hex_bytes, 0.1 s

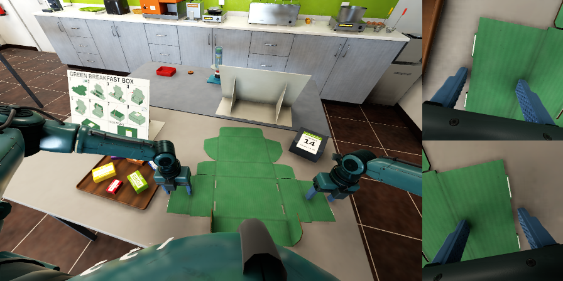R 391 587 297, -7 100 1, 100 7 -6, 70. L -120 587 323, 7 100 -1, 100 -7 -6, 71. Base. Head 12 45. Camera 602, 0 71 71, 100 0 0

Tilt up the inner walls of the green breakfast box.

8037DA8017FB7F67EB5C080682C7FA8008008005CC800800800800800
